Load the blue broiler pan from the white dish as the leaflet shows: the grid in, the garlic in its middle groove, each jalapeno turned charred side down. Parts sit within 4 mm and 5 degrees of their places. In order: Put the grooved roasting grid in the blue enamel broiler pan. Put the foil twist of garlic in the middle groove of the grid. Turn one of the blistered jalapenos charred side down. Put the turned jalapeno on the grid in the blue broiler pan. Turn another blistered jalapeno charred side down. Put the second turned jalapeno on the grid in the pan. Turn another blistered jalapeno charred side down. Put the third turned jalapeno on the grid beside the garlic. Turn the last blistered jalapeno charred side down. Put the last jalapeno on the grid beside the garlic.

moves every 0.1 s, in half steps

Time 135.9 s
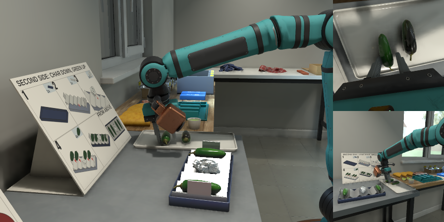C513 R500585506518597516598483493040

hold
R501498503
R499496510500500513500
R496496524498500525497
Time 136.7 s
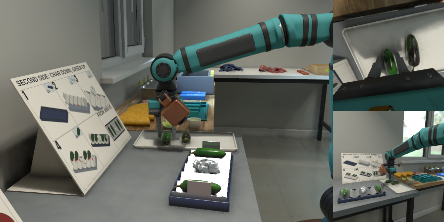C513 R500585516502600505600499493037

R505498540
hold
R504498508497500501500
hold
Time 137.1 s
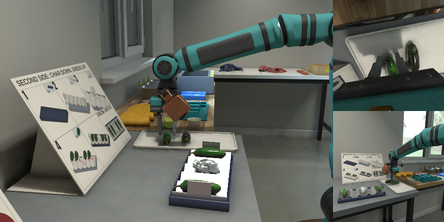C513 R500585519500600500600500493037

hold
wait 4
R501496498500496500500
R501496498500494500484
hold
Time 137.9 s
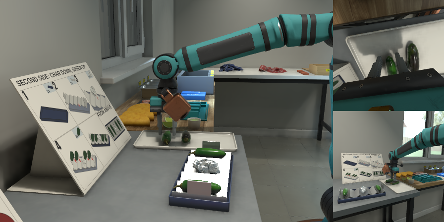C513 R500585519500600500600500495037

hold
hold
hold
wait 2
R503498499499500502496
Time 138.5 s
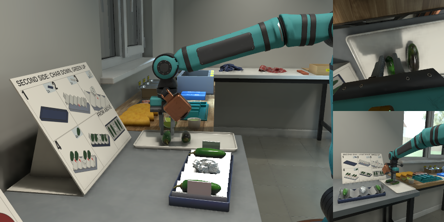C513 R500585519500600500600500495024

hold
hold
hold
R503486499
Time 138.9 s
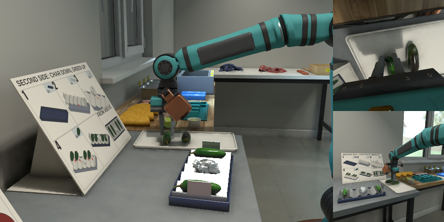C513 R500585519500600499600500495024

R503474499
R503454497
R505438493500502500500
R508428477500510500500
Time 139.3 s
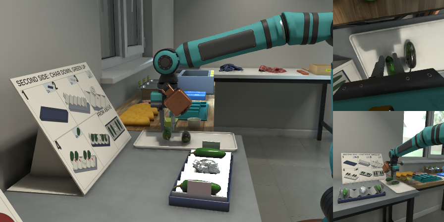C513 R500579519500600499600500495024

R513426456502522501500
R525440422503540499500
R534456391503556499500
R544474365501570498500
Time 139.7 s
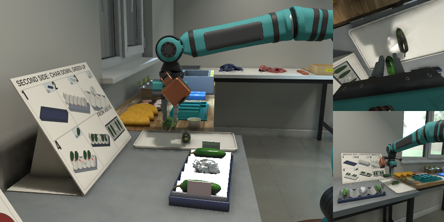C513 R503569509500600501597500477024

R550484348500580500500
R553492338500586500500
R555494333500588500500
R555496333500588500500
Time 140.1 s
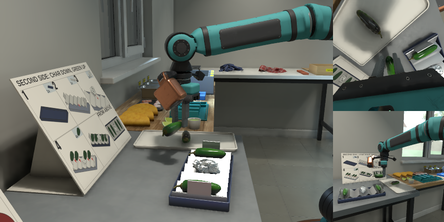C513 R511568484501600502578501437024

R554496330500588500500
R556496331499588497500
R556496331499588497500
R556500331499588497500
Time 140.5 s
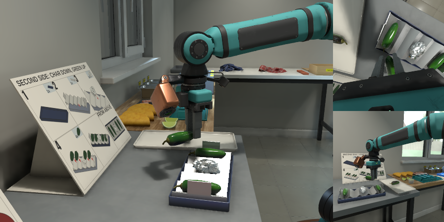C513 R519567458502600502539501408024

R554502335499588497500
R550506346498582499500
R544506363498572499500
R535506394498556499500
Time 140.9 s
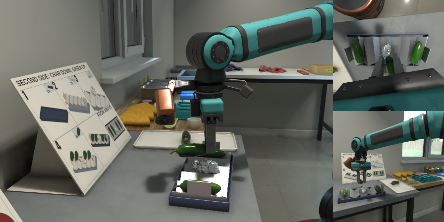C513 R526568433504600501495501400024

R525504424498540499500
R516502455498524499500
hold
hold
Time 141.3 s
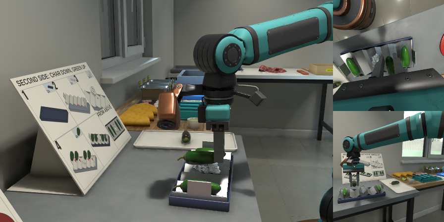C513 R529569423504600500477501403024

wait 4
R501498503
R501498504
hold
hold
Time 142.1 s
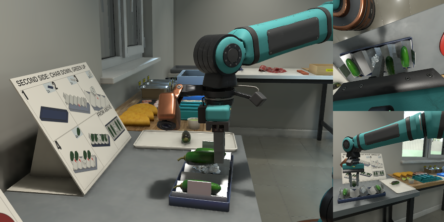C513 R529569423504600499477500403024

hold
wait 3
R503512503
R503528503498500499500
R506548502
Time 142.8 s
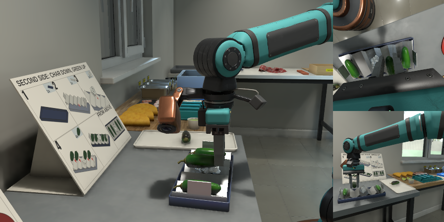C513 R530572423504600499477500403024

R504558501
R504552501
R501536503500500500510
R501520503500500500503
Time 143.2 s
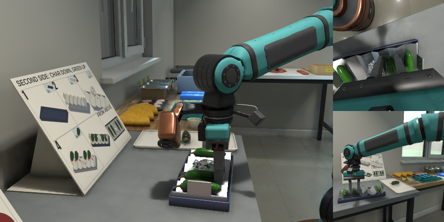C513 R530580423505600499477500403034

hold
hold
hold
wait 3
R504492501
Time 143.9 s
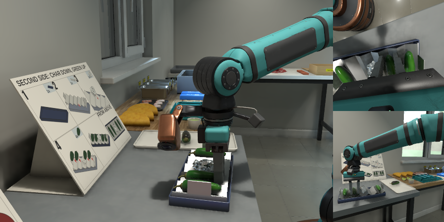C513 R530581423505600499477500403027

R504486501
R502476501
R501468503
R501458504
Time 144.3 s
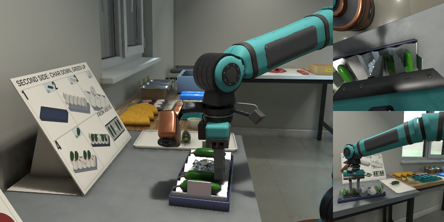C513 R530578423505600499477500403027

R500454513500504500513
R498456531499514502500
R493460555499526502500
R488470589499540502500
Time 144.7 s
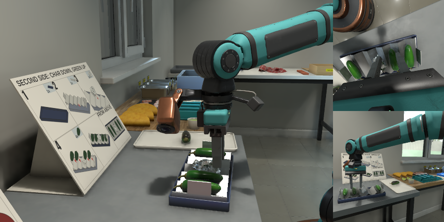C513 R529572427504600498471500404040

R481480619501554503500
R476490644501566503500
R476494659501574503500
R475496667502578501500
